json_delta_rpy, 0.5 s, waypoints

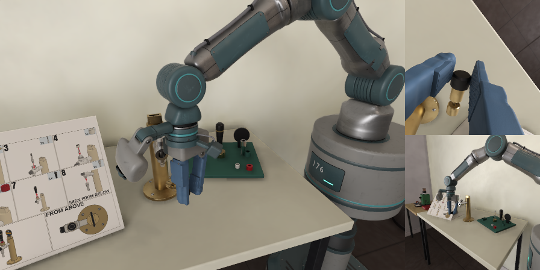R 710 105 140, 4 6 -100, 89 46 6, 23. Base. Camera 823 519 497, -32 -84 -43, -93 36 -2

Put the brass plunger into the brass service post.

{"arm": {"position": {"x": 36.9, "y": -34.7, "z": 50.2}, "rotation": {"roll": -2.7, "pitch": 1.9, "yaw": -32.0}, "grip": 0.16}, "base": {"forward": 0.0, "left": -0.1, "turn_left": 0.0}}
